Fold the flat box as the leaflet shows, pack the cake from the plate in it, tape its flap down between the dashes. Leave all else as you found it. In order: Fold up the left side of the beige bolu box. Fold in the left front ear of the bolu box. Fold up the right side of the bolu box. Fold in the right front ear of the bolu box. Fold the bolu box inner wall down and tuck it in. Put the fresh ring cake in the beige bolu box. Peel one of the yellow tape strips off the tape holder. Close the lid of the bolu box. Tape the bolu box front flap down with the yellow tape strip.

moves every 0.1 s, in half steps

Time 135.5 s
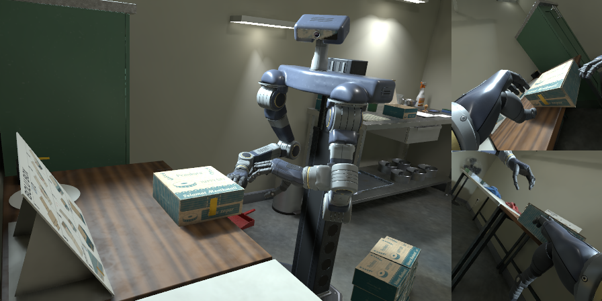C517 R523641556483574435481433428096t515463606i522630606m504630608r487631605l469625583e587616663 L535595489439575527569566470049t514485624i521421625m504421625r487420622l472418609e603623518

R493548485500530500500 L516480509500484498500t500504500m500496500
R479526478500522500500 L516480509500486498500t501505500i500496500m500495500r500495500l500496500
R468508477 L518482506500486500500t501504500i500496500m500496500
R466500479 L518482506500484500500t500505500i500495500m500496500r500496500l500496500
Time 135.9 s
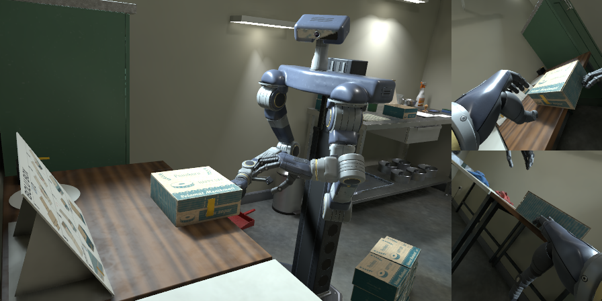C517 R518646552475574438472433431096t515463606i522630606m504630608r488631604l469625583e587617661 L538591490437575520572566479059t515490624i521416625m504416625r487415622l472414609e605624521

R466498479 L516480509500484498500t500504500i500496500m500496500r500496500l501498500
R466498479 L516480509500484498500t500505500i500496500m500496500r500495500l501498500
R467500481 L516480509500484500500t500504500i499496500m500496500r500495500l500496499
R472500484 L516480509500484500500t500505500i499495500m500495500r501496500l499495498
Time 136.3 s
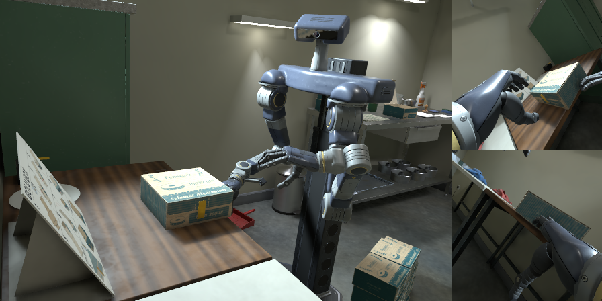C517 R511646547475574438472433431096t515463606i522630606m504630608r488631605l469625583e580622656 L541587491436576511575565488070t515496624i521410625m504411625r487409622l473409608e605625524

R484500491 L516480509500486498500t500504500i500496500m500495500r501496500l499495498
Rr498500500 L518482508500486498500t500505500i500496500m500495500r500496500l499495498
L518482508498484500500t500504500i500496500m500496500r500496500l499494498
L516482507498486500500t500503500
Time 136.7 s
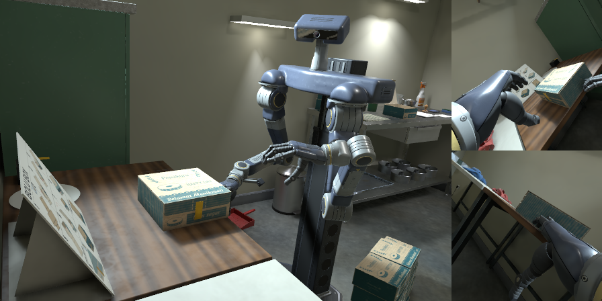C517 R510646546475574438472433431096t515463606i522630606m504630608r487631605l469625583e578623654 L545583492435576503576565496081t515501624i521405626m504405625r488405622l472404607e606625526

L507488505500492500500
L503496503
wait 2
Rr499501499
hold
R502498502
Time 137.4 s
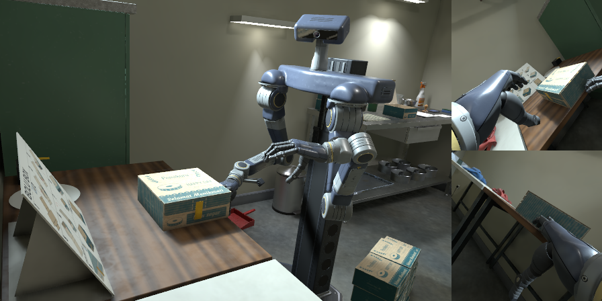C517 R510646546475574438472433431096t515463606i522630606m504630608r487631604l469625583e578623654 L546583492435576502576565498083t515502624i521404626m504404625r488404622l472403606e606625526

R503498503
hold
Rr501500500
hold
hold
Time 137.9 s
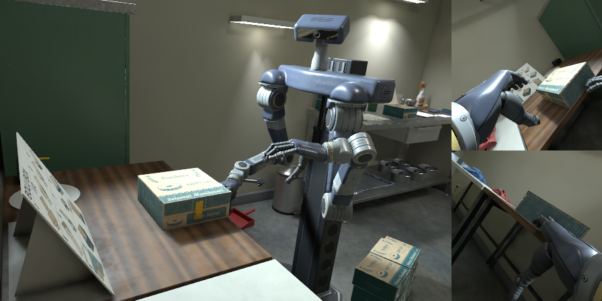C517 R510646546475574438472433431096t515463606i522630606m504630608r487631604l469625583e579623654 L546583492435576502576565498083t515502624i521404626m504404625r488404622l472403606e606625526

R518488514
R540472530
R533454538
R505440538502498500500
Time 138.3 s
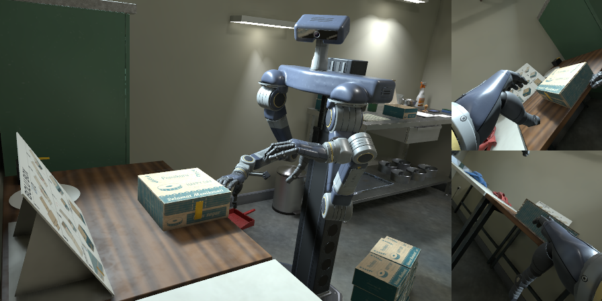C517 R516639552475574438472433431096t515463606i522630606m504630608r487631604l469625583e585619659 L546583492435576502576565498083t515502624i521404626m504404625r488404622l472403606e606625526

R474430537504496499500
R457424537504494499500
R451420536504494499500
R450420534504496499500
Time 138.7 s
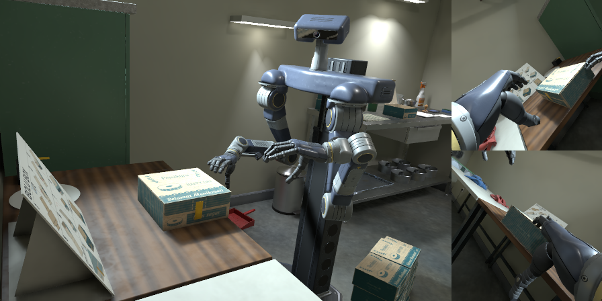C517 R506622560478577439475436428096t515463606i522630606m504630608r487631604l469625583e583621654 L546583492435576502576565498083t515502624i521404626m504404625r488404622l472403606e606625526

R450420534503496497500
R450420534503496497500
R450418534504494499500
R453420535
